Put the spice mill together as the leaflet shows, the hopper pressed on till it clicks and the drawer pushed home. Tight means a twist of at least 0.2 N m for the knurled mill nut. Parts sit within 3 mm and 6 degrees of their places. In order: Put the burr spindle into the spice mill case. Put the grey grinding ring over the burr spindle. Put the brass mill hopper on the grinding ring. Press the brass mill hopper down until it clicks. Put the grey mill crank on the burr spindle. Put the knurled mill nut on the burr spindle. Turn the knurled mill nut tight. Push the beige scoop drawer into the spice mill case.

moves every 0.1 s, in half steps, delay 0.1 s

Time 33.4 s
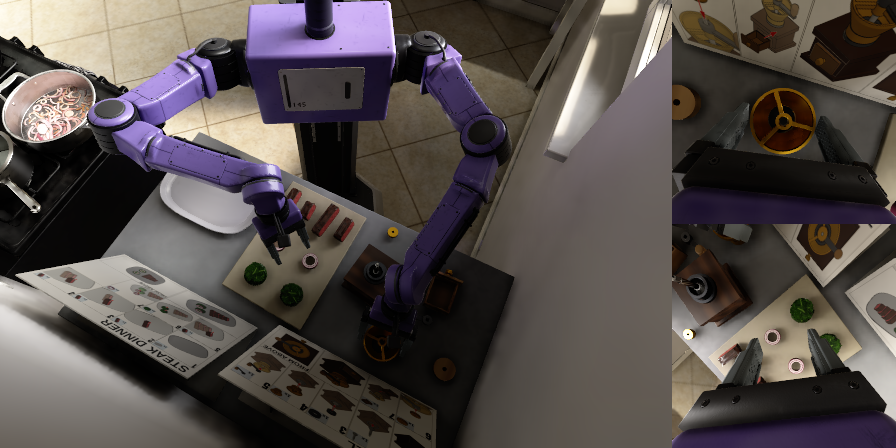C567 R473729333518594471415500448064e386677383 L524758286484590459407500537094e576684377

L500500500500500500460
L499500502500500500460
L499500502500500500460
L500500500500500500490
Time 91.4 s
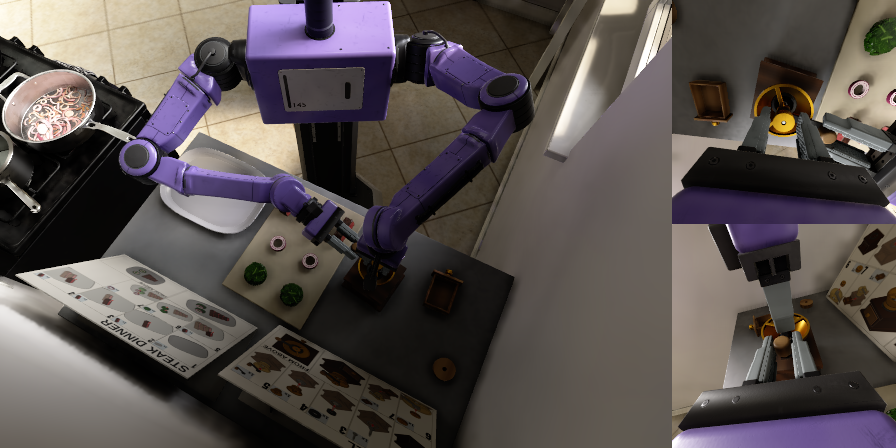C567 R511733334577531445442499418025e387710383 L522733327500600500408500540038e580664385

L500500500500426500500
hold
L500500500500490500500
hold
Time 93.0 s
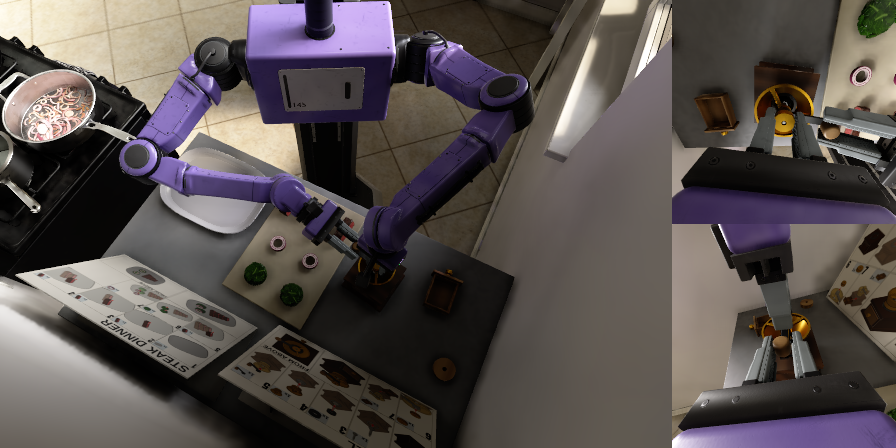C567 R512733335578531445442500418026e387710382 L522733327499600500425500566026e581664385

L500500500500530500500
L500500500500530500500
L502500501500532500500
L502500501500532500500
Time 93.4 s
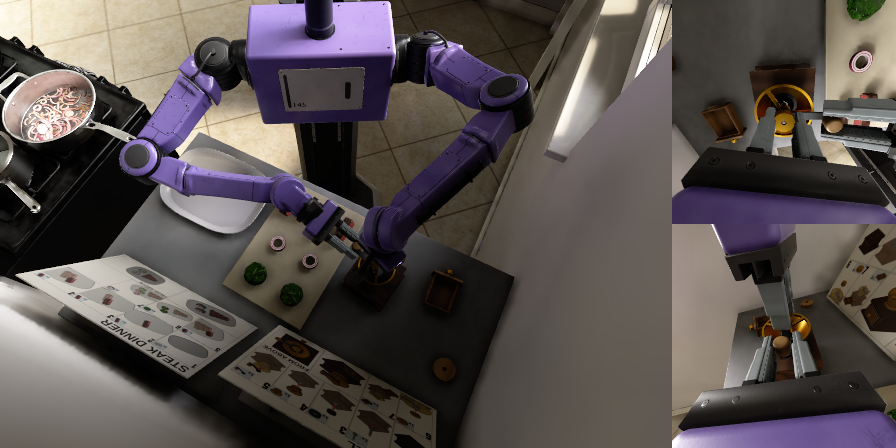C567 R512733335578531445442500418026e387710382 L522733327499600500437500577026e580664385

L502500501500532500500
L500500500501530498500
L500500500501532498500
L500500500500532500500
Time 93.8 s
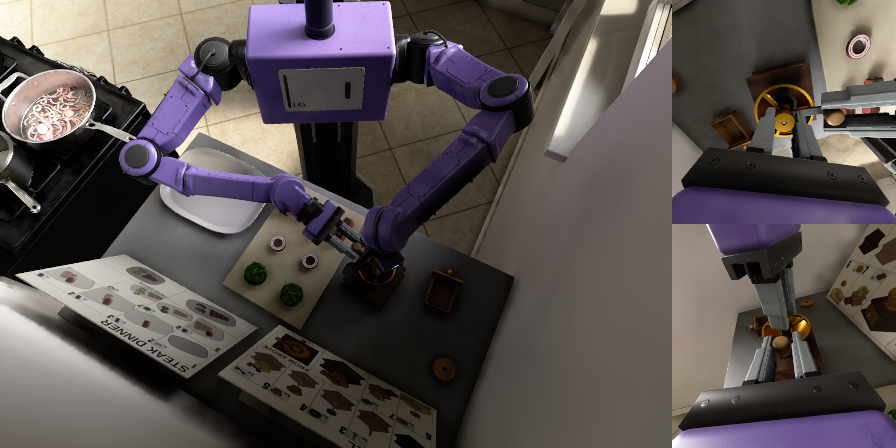C567 R512733335578531445442500418026e387710382 L522733327500600500451500587026e581664385

L502500501500532500500
L500500500500532500500
R498500499500500500500 L498500499500492500500
L498500499
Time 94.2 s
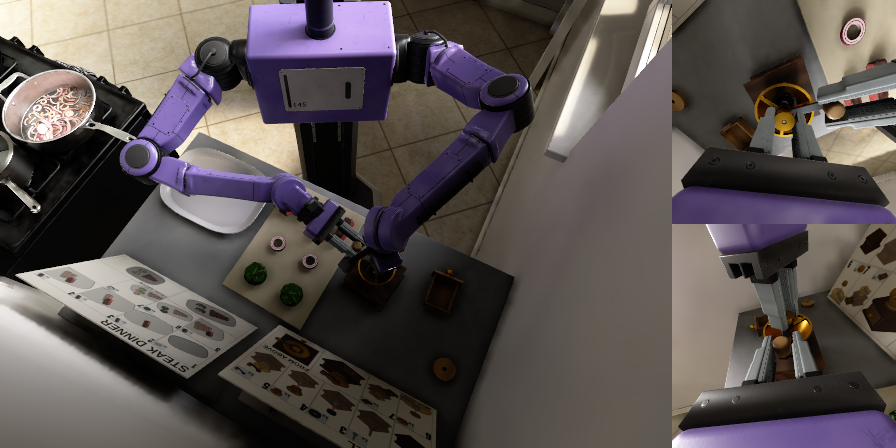C567 R512733335578531445443500418026e387710382 L522733327500600500466500594026e580664385

hold
hold
L498500499500498500500
R500500500500500500519
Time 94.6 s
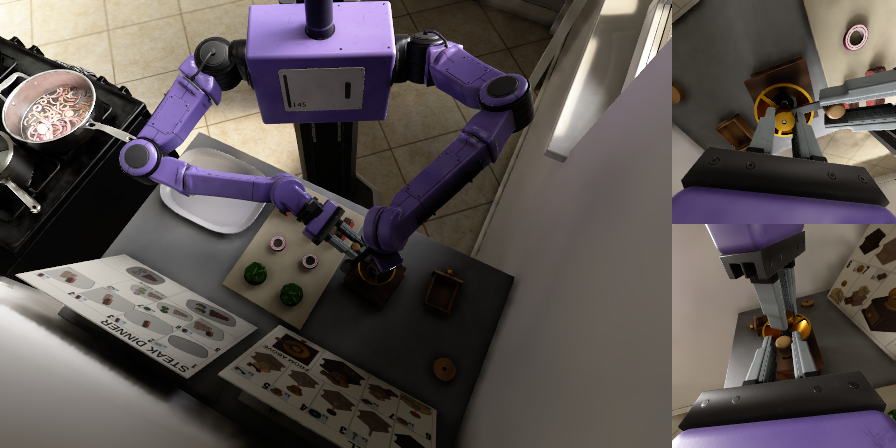C567 R512733335578531445443500418025e387710382 L522733327500600500458500591026e580664385

hold
hold
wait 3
L498500499500494500500
L498500499500490500500
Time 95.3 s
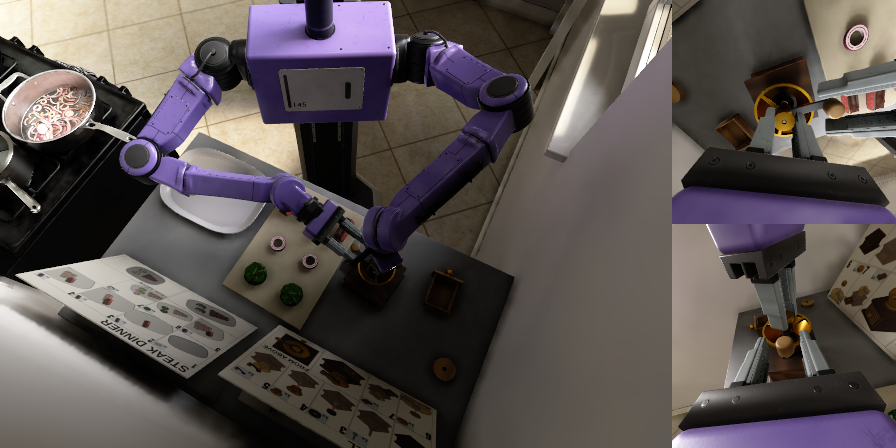C567 R512733335578531445443500418044e387710382 L522733327500600500458500591026e580664385

L499500497500490500500
L499500497499494502518
hold
hold
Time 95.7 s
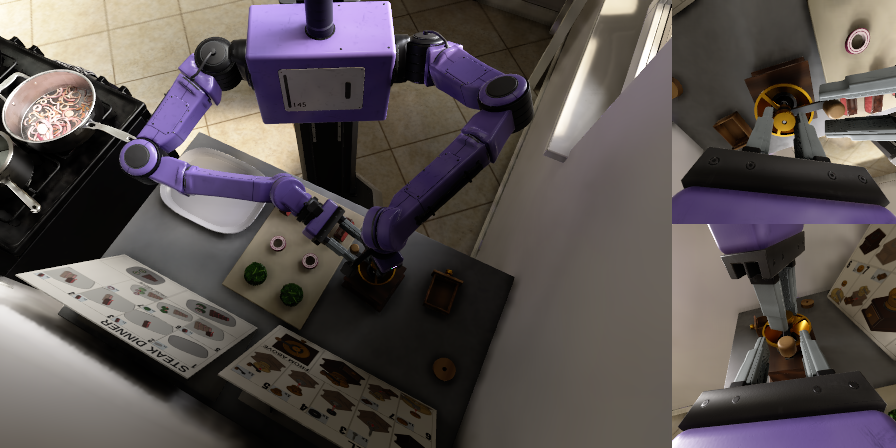C567 R512733335578531445443500418044e387710382 L522733327500600500454500589044e580664385

hold
hold
hold
hold
R486486510 L515478505500498500500
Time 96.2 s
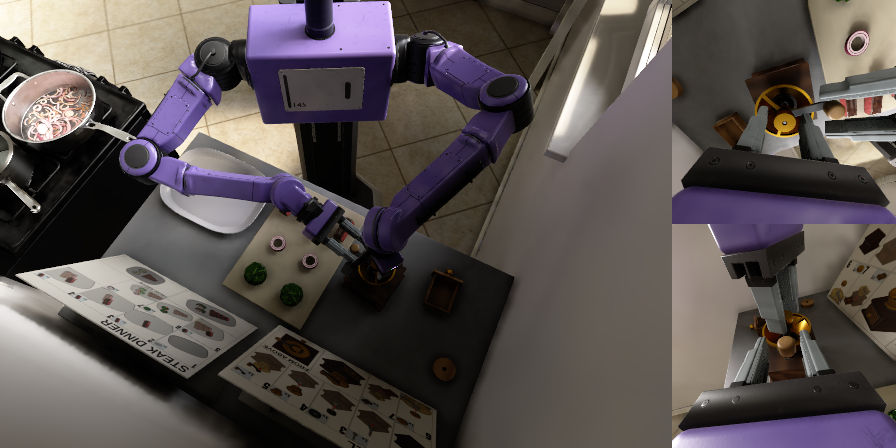C567 R512733335578531445443500418044e387710382 L522733326499600500453500588044e580664385

R472470519 L533462510497494501494
R452452532501500503500 L555470514493482506500
R441444538504500506500 L572496520488472510500
R437446539510498514500 L592522523484462513500
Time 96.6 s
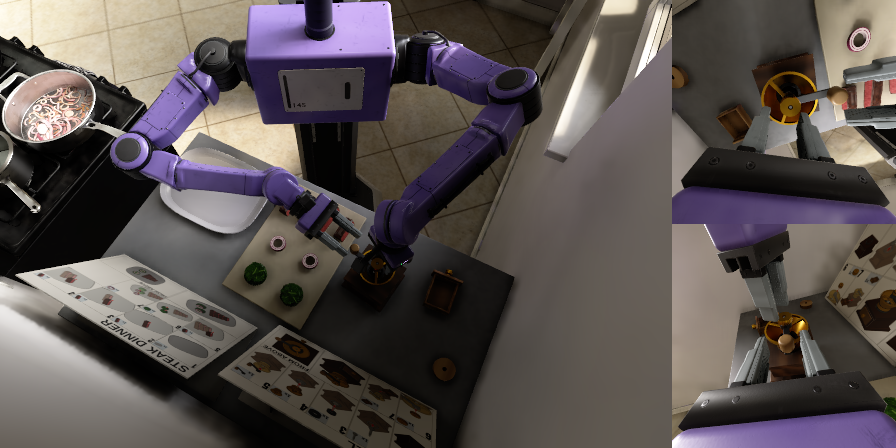C567 R507728338578532445443500418044e383707385 L527729328498600498449501586038e584663388

R440454531514498520500 L606538526484458515500
R451464525514498520500 L614544525484458515500
R462474518513498517500e473444526 L616546527484458515500
R476484513509498512500 L616546527484458515500
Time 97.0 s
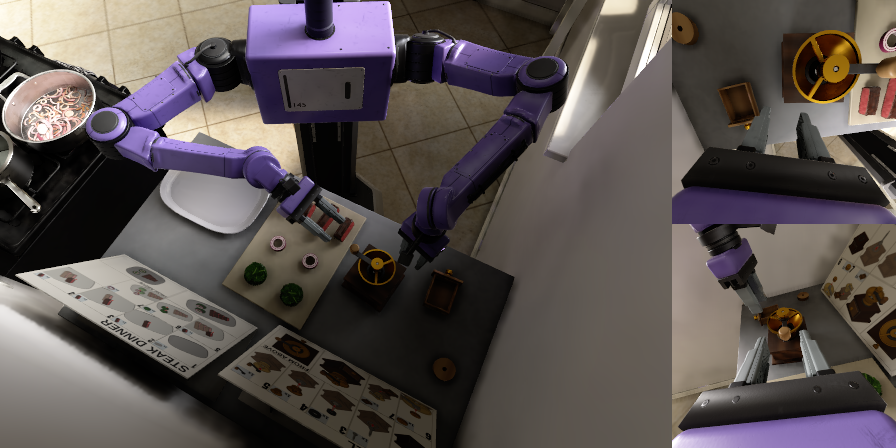C567 R497720343575542448443500418044e375694390 L544735331491599487430503571038e602668399

L616546527484456515500
L614546527484458513500
L608546525484460513500
L583546518488470510500
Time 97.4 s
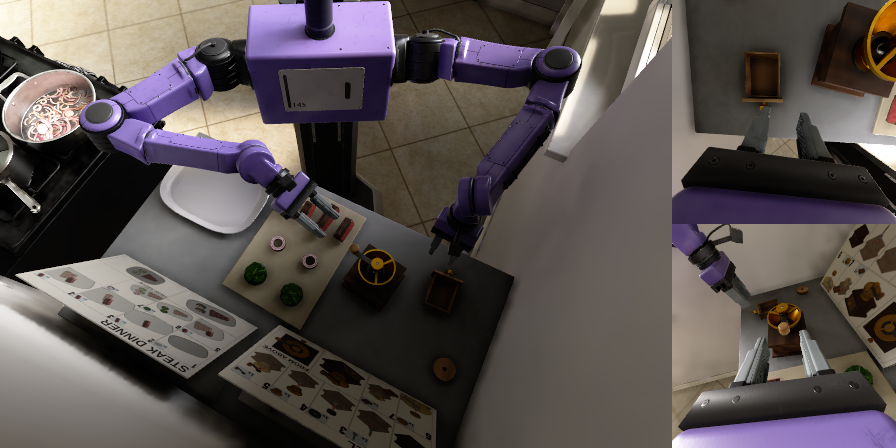C567 R495719344573547450444500417044e373690393 L564743336487596475415502552038e616678416

L555542507492480505500
R498500499 L525530501495490502500
hold
L501506498500498500500
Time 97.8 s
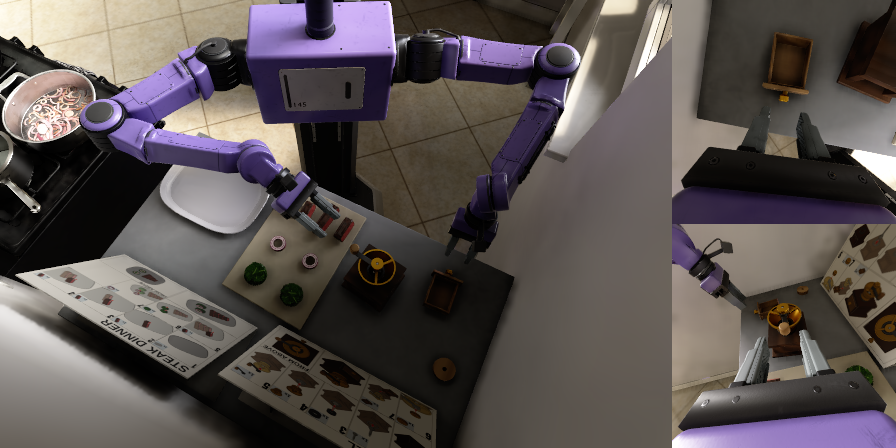C567 R495719344573547450444500417044e373690393 L573749337486594469409500542038e621686427

hold
hold
hold
hold
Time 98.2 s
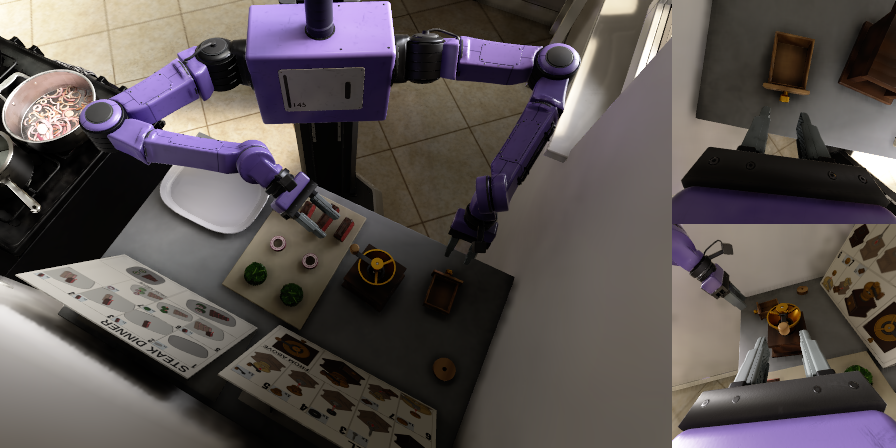C567 R495719344573547450444500417044e373690393 L573749337486594469409500541038e621686427

L498518493
L495538485
L494554481
L492558480
L492554482
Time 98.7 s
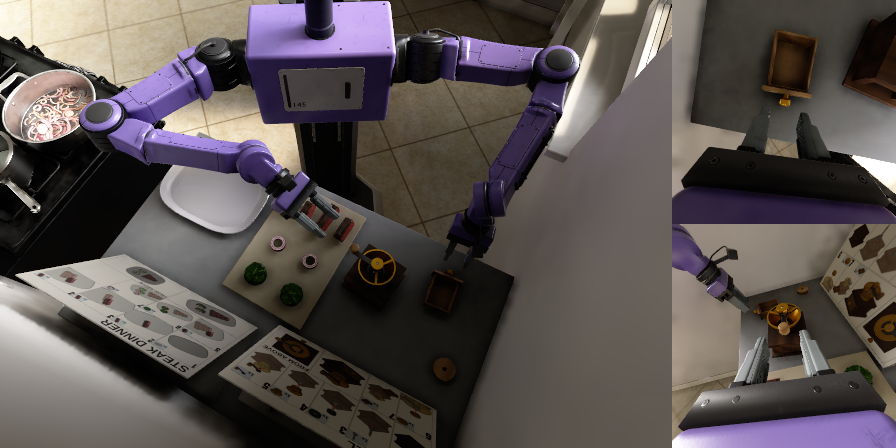C567 R495719344573547450444500417044e373690393 L572754335486594469409500541038e620686424

L493548485
L494540487
L495530490
L498518495
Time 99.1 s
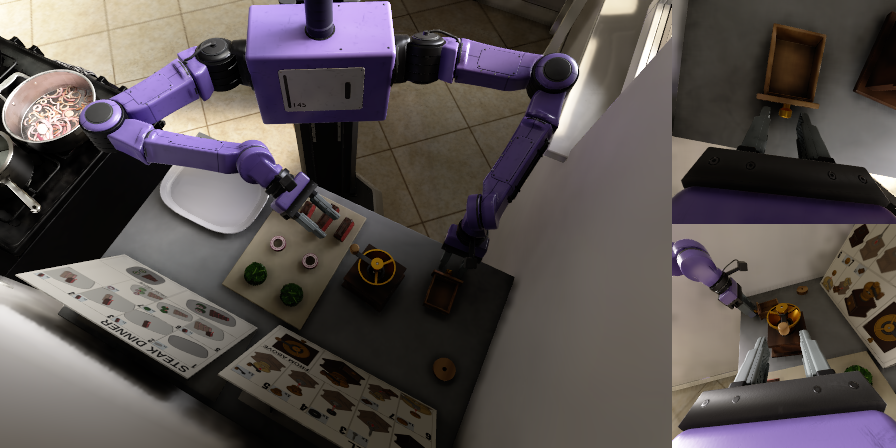C567 R495719344573547450444500417044e373690393 L571763332486594469409500541038e618686419

L499508497
hold
hold
hold
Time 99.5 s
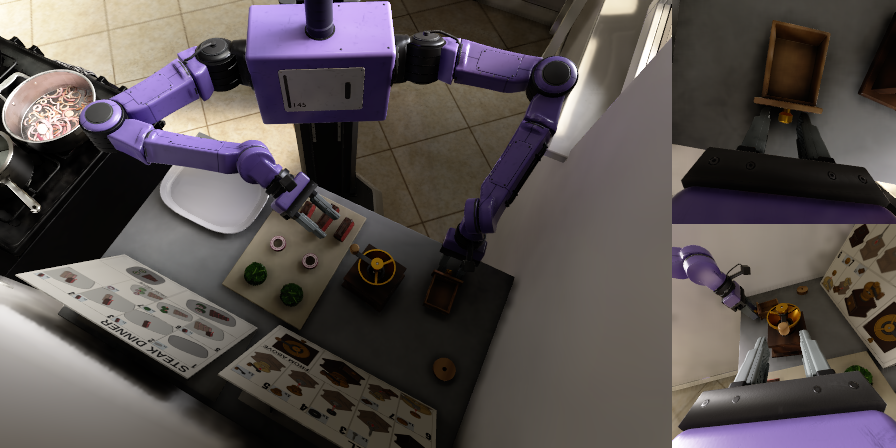C567 R495719344573547450444500417044e373690393 L571765332486594469409500541038e618686417

L500500500500498500462
hold
hold
hold
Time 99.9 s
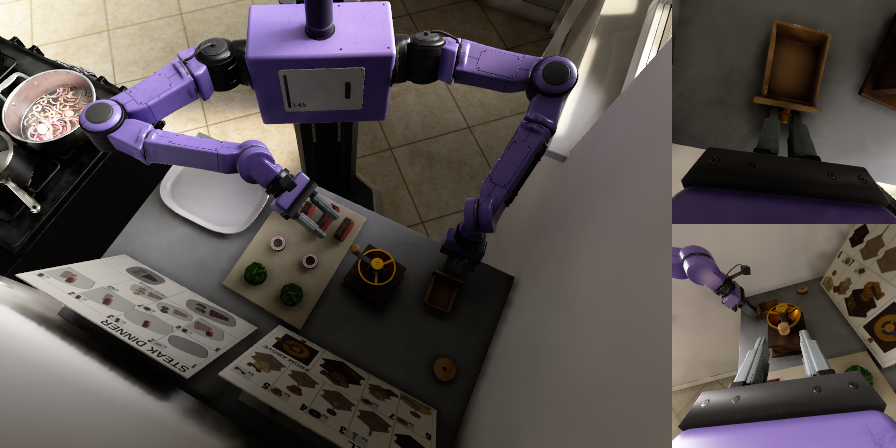C567 R495719344573547450444500417044e373690393 L571765332487594469409500541016e618686417

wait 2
L499472504
L496444511500502500500
L489418526500508500500
L480410544500514500500
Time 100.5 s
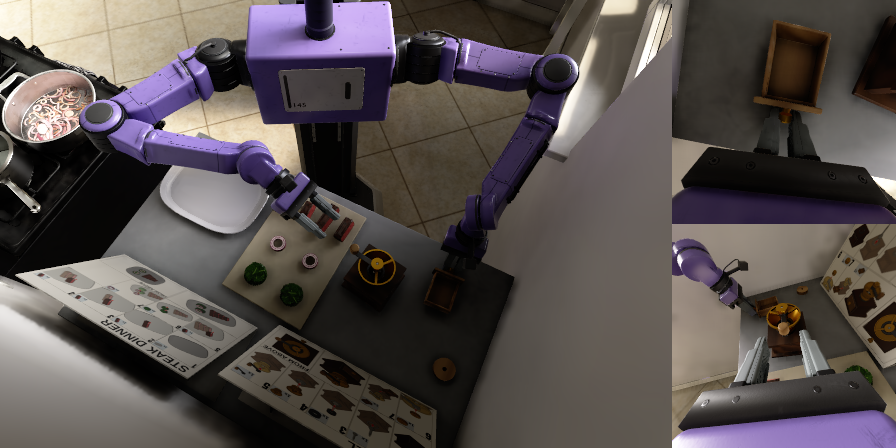C567 R495719344573547450444500417044e373690393 L570760332486594469409500541016e618685419

L472410560500520500500
L468416571500524500500
L466424575500526500500
L469436572502526501500
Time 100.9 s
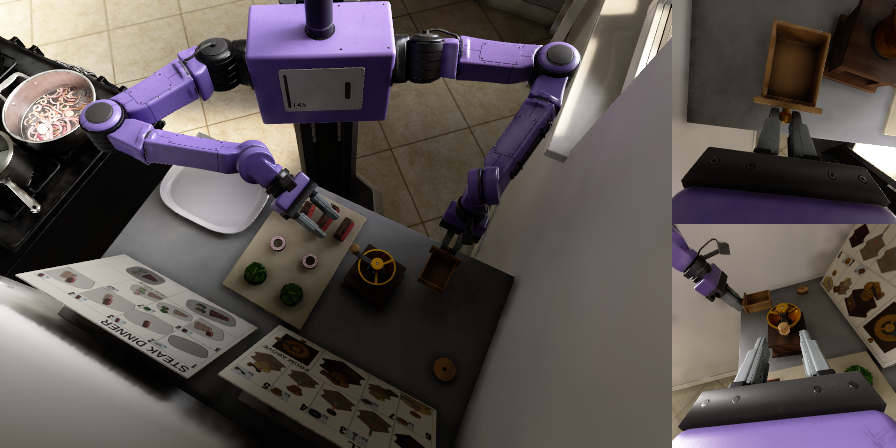C567 R495719344573547450444500417044e373690393 L566746342483594470414501551016e621686427

L476468555
L483502534502510501500
L492518516
L498516506
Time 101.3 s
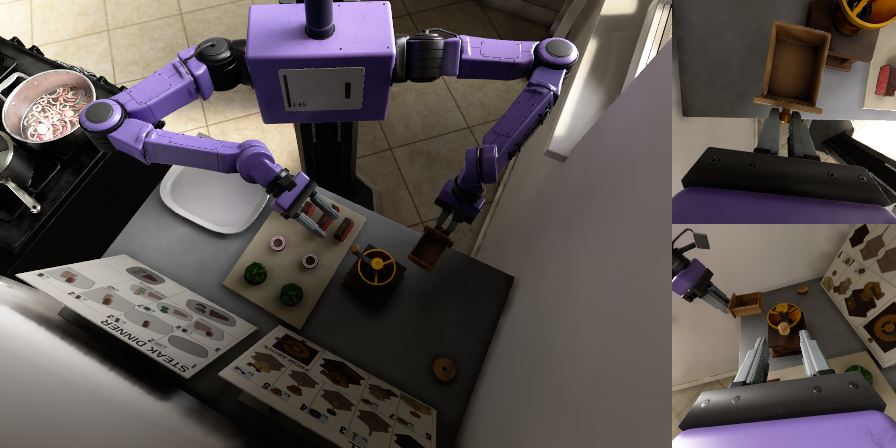C567 R495719344573547450444500417044e373690393 L562741351480594472419500559016e623689434

hold
hold
hold
hold
hold
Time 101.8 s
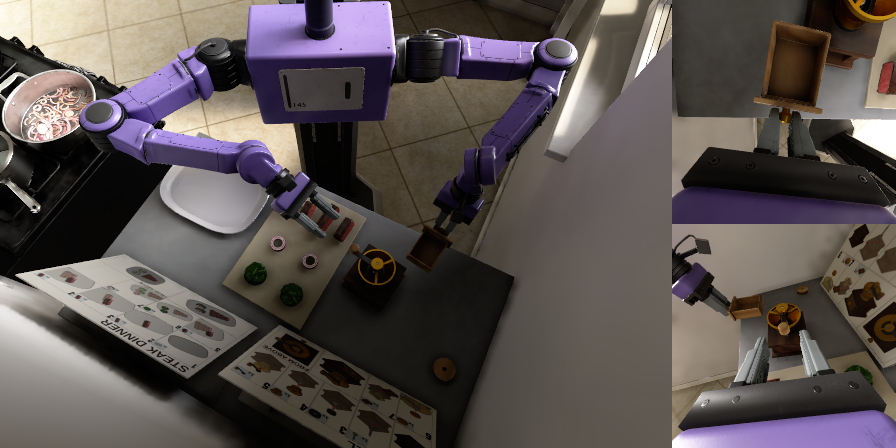C567 R495719344573547450444500417044e373690393 L562742351480594472419500559016e623690434

L483518511
L465538526
L447558540
L439566546498498499500
L436568547
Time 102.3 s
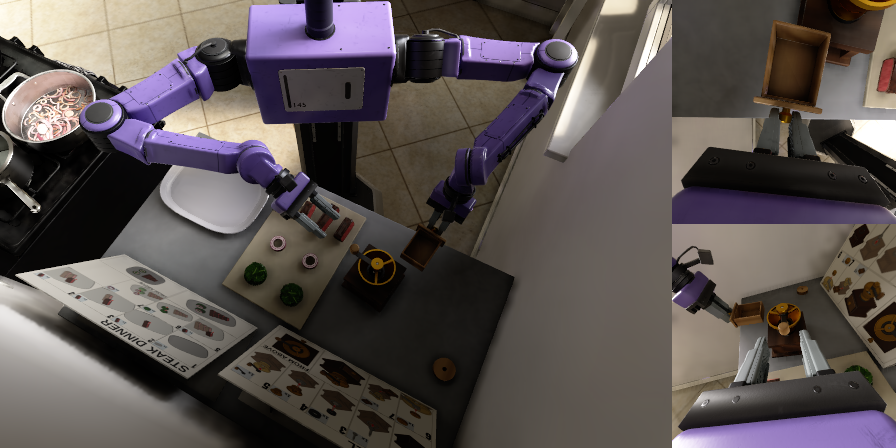C567 R495719344573547450444500417044e373690393 L558747354480594472419500559016e623690433

L439566544500498500500
L452558527
L466546511
L481528499
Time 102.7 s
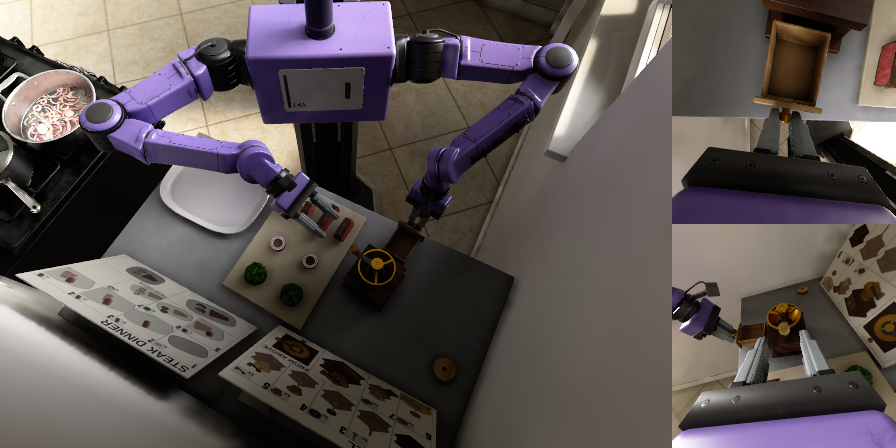C567 R495719344573547450444500417044e373690393 L548758361481594472418501558016e622689429

hold
hold
hold
hold
